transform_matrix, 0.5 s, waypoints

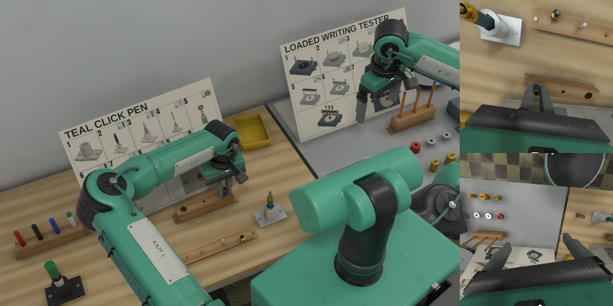R 389 -452 1070, 0 0 -100, 0 100 0, 110. L 558 -79 870, 1 1 -100, 25 97 1, 14. Camera -212 424 2035, 55 -38 -74, -61 -79 -5
right matrix: -1.000 0.001 -0.002 0.389 0.001 1.000 0.001 -0.452 0.002 0.001 -1.000 1.070; gripper: 0.110
left matrix: -0.968 0.250 0.008 0.558 0.251 0.968 0.006 -0.079 -0.006 0.008 -1.000 0.870; gripper: 0.014

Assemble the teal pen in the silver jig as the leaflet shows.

right matrix: -1.000 0.000 -0.001 0.389 0.000 1.000 0.000 -0.452 0.001 0.000 -1.000 1.070
left matrix: -0.968 0.251 0.007 0.542 0.251 0.968 0.007 -0.088 -0.005 0.008 -1.000 0.934; gripper: 0.009
